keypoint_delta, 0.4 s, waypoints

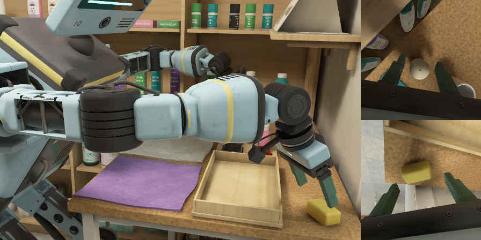R 281 332 665, 43 89 13, -29 0 96, 86. L 236 353 1402, 40 91 13, 33 -1 -95, 56. Base. Camera 397, 0 27 96, 100 -2 0

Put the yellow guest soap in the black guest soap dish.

R504504496503499501500500500 L500500500
